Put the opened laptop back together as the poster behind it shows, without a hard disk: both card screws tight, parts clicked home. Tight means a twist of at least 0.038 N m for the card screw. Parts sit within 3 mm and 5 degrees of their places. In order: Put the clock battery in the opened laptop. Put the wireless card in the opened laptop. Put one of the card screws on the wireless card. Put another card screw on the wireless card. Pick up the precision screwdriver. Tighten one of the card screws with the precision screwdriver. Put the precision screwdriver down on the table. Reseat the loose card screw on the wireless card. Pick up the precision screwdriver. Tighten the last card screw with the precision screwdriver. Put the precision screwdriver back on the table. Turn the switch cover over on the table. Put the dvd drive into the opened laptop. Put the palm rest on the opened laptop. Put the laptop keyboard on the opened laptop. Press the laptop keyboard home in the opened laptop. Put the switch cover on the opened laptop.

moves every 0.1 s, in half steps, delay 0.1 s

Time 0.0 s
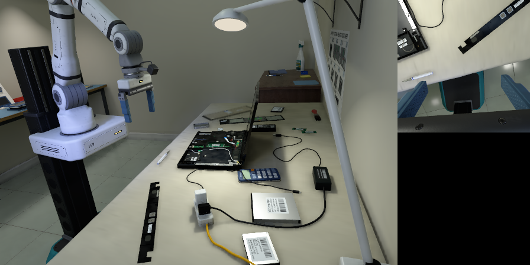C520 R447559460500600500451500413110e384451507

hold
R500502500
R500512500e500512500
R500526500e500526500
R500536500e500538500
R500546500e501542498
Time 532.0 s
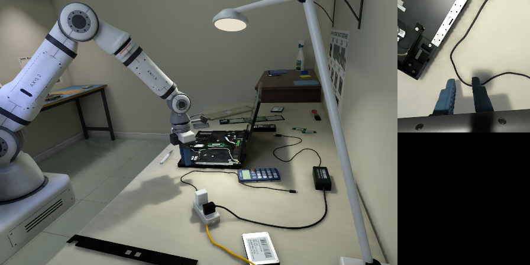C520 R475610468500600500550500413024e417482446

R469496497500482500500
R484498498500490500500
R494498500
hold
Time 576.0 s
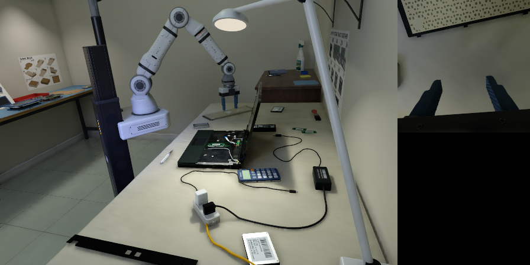C520 R540606625499600499594501534066e480477619

R540506586501488498500
R530506563
R520504537502496501500
R509502516
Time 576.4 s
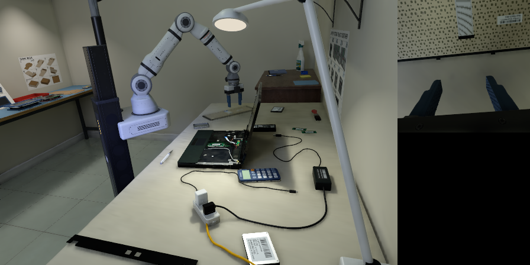C520 R549607643500600499591500541066e485483628

R502500505
hold
hold
R500512500
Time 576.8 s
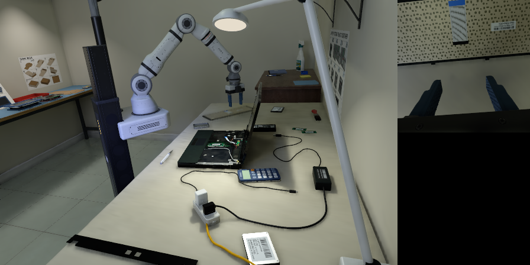C520 R550607646500600500591500542066e486484629

R499526502
R499544504
R497554503
R497554501
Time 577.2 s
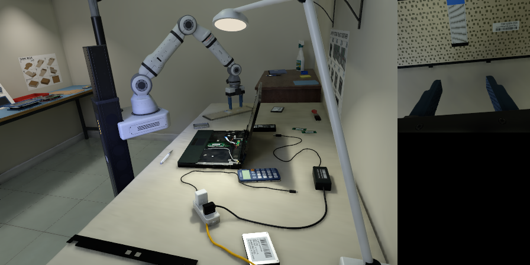C520 R550614646500600500591500542066e490488631

R497546501
R497532507
R495520513500498500500
R490508526500492500500
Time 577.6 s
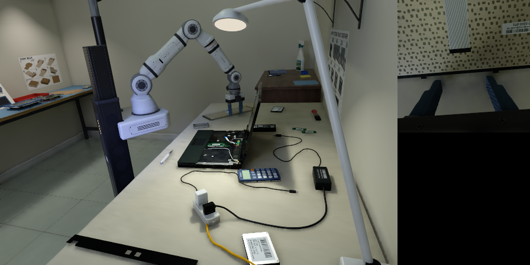C520 R550623647500600500591500542066e493492632

R488502538500486500500
R484500547500482500500
R485500550500478500500
R483500551500472500500
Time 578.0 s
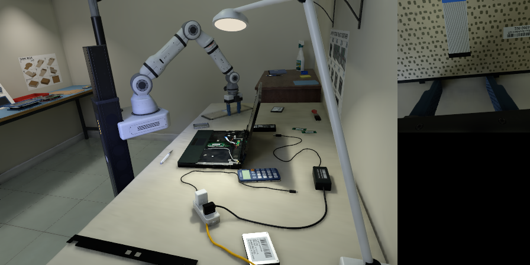C520 R547624654500600500587500550066e492493636

R483500551500470500500
R481500551500470500500
R480500548502468501500
R476500547502468501500
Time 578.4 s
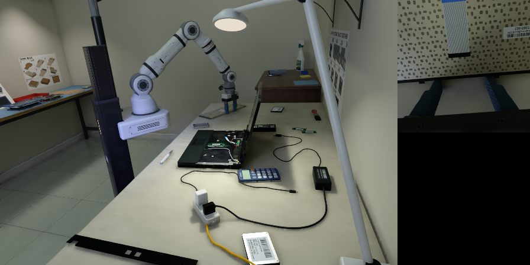C520 R543624666500600499572500569066e489493644

R475500544500468500500
R471500543500468500500
R467500541500470500500
R467500537500474500500
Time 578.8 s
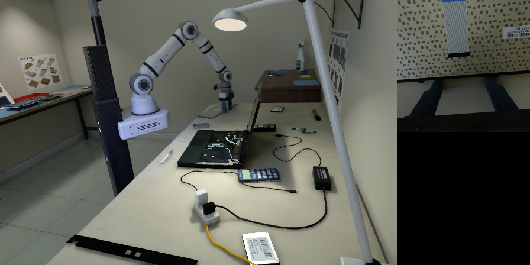C520 R538624675500600500556500583066e487493648

R466498532500478500500
R469498527502482501500
R470500523502486501500
R471500521500488500500
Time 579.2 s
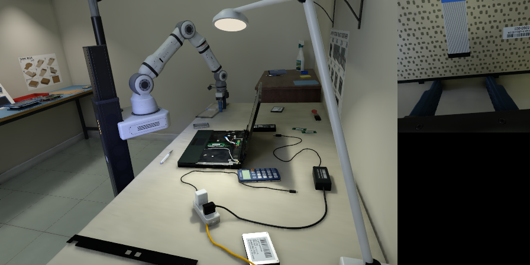C520 R532624682500600500541500591066e483491652

R470500518500490500500
R474500514500492500500
R479500509500494500500
R487500506
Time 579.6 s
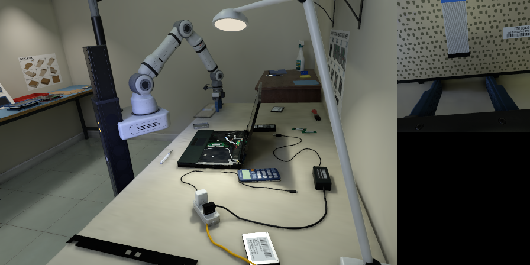C520 R526624685501600500534500594066e480490655

hold
R502498501
R504490500
R505468498
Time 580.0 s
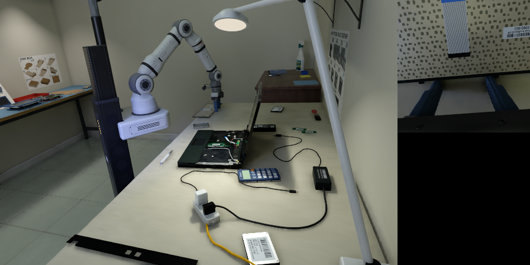C520 R524624686500600500533500595066e480489655

R505444498
R503426499
R500420500
R498432499
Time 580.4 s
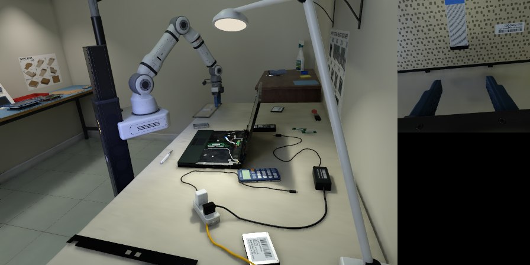C520 R525611686501600500533500594066e473481651

R500452500
R500476500
hold
hold
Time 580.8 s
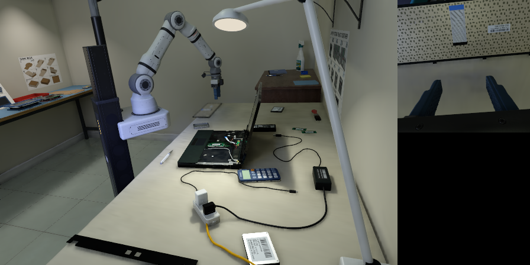C520 R525602686500600500533500594066e470478649

hold
R497488501497502501460
R492474503493508502500
R483458506484520503500
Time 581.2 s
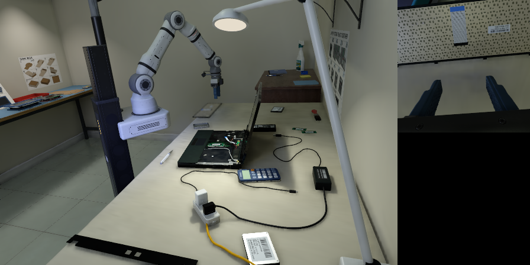C520 R525601686500600498534502594066e470478649

R473450509475530503500
R466452511465540502500
R463462512456548496500
R463474512454550487500
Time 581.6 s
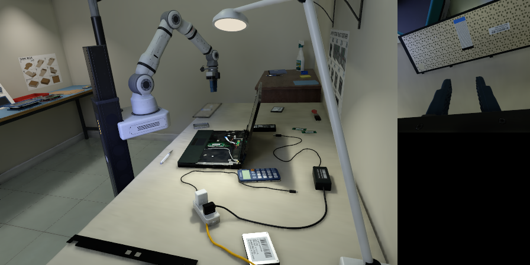C520 R519591688496598478556520581032e465477652

R464484510455546479500
R466492511456542470500
R468500511458540463500
R472504513463534456500
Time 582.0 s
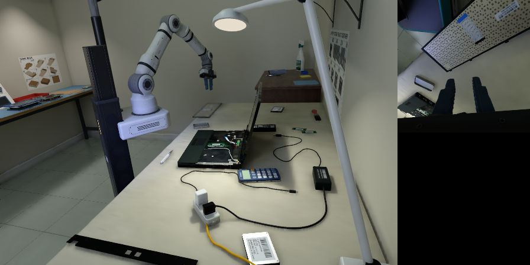C520 R511588690500586449583529548026e463481663

R472506511466530449500
R472510511471526442500
R474514514475522435500
R475518514481518431500
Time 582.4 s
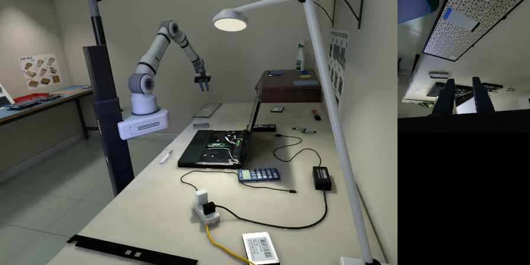C520 R505590694521565427597495523026e457490678

R477520517486514429500
R478524518493508427500
R478528518499502425500
R479532516505496425500
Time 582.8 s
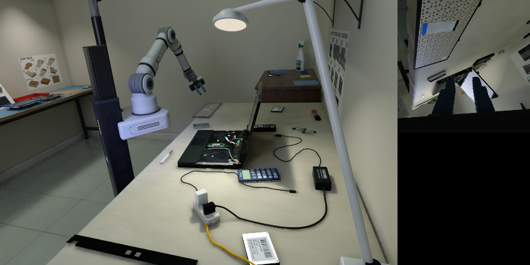C520 R501594697542545421586452519026e452496686

R481536516510492427500
R481538516515488431500
R481544516518486434500
R483550517524482436500
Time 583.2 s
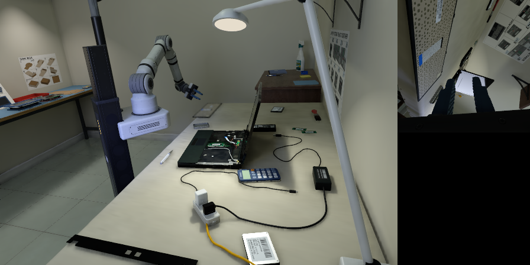C520 R497602701565522427548414517026e445507697

R485558516526480442500
R488568515523480451500
R489574511520482463500
R493564506514488475500
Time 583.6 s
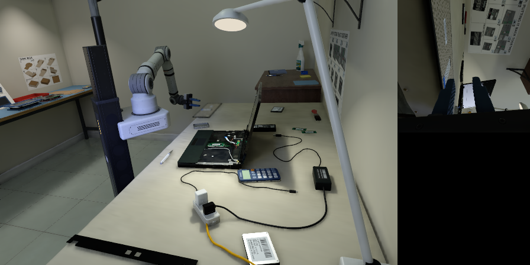C520 R494615704580504440509401505026e440524706

R495544502509494488500
R497524501
hold
R500500500500500500500
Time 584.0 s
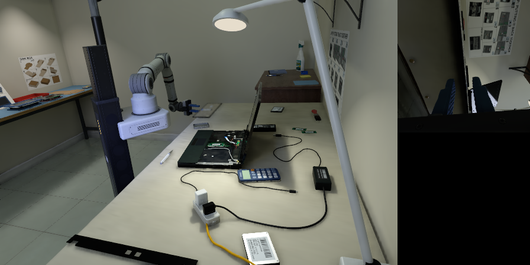C520 R493624705583500444500400500026e439535709

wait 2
R503500497
R509500493
R517500489
R523498485
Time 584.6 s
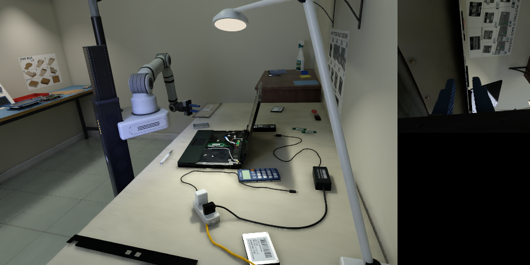C520 R494624704583500444500400500026e440535709

R525498484
R523500483
R518500487
R512500492
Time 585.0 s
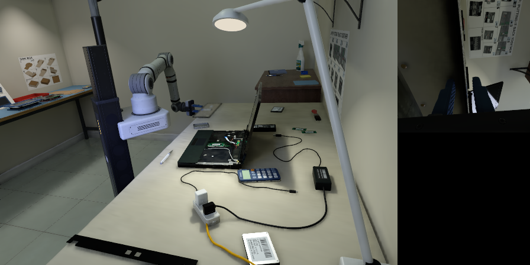C520 R499624700583500444500400500026e444535708

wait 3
R503500497
R503500499
hold
R500500500
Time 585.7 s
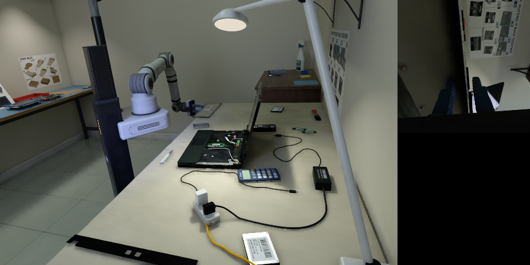C520 R499624700583500444500400500026e444534708

hold
hold
R500500500500500500475
hold
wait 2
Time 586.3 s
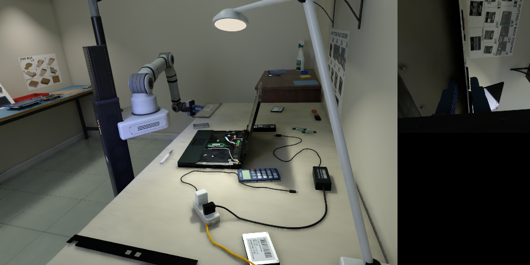C520 R499624700583500444500400500010e444535708

hold
hold
hold
hold
